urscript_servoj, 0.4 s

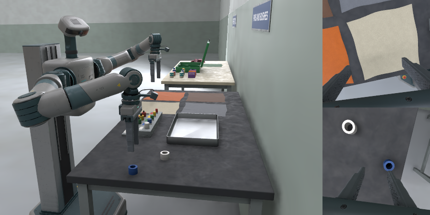R joints 87 73 -74 110 94 -103 37, 510 -465 97, 0 1 -100, 1 -100 -1, 56. L joints 110 77 -83 122 109 -110 44, 422 434 191, 0 0 -100, -9 -100 0, 128. Torso joints 563. Base. Camera 799 -1440 534, -17 95 -28, 98 18 -1
servoj([1.5233, 1.2691, -1.2903, 1.9129, 1.6452, -1.7937, 0.6456]) # right
rq_move(143) # right
servoj([1.9248, 1.3392, -1.4503, 2.1292, 1.8990, -1.9183, 0.7629]) # left
rq_move(0) # left
set_torso([0.563])
set_base([0.000, 0.000, 0.0000])

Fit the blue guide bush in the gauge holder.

servoj([1.4498, 1.3088, -1.3133, 1.8412, 1.5765, -1.7125, 0.5251]) # right
set_base([0.000, 0.000, -0.0001])
